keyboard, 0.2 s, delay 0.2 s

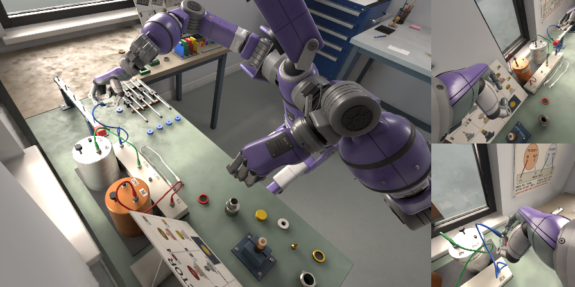R -295 519 606, -6 81 -59, -99 1 10, 2, tips 18 35 106, 20 57 108, 7 45 62, -10 43 55. L 115 403 299, -5 99 13, 94 0 33, 13, tips 17 -27 106, 17 -67 107, 7 -44 74, -10 -40 66. Base. Camera 720, 8 73 68, 99 -11 0

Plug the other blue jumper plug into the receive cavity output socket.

R> a12 f3 s27 k3 q9 x2
